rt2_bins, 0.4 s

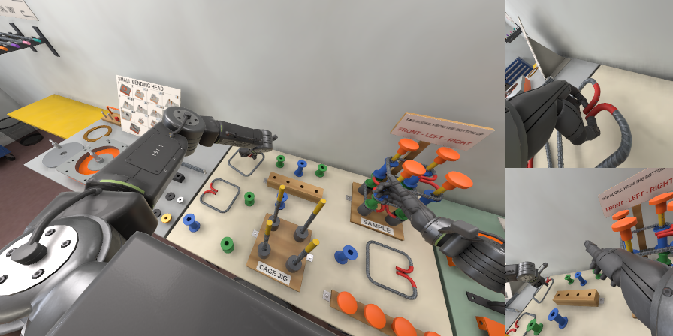R 456 -179 243, 9 91 -41, 100 -10 0, 0, tips 54 81 67, 19 67 88, 4 70 93, -11 66 89, -27 58 76. L 623 258 55, 10 -3 -99, -32 -95 0, 8, tips 15 -25 90, 15 -54 92, 5 -37 53, -8 -34 49, -18 -34 44. Base. Camera 125 29 643, 58 25 -78, 40 -92 0

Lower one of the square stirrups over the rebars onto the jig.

0 128 128 128 128 128 128 255 128 128 128 128 128 128 128 128 128 128 128 128 128 128 128 103 109 155 129 130 70 255 128 128 128 128 128 128 128 128 128 128 127 127 128 128 128 128 128 128
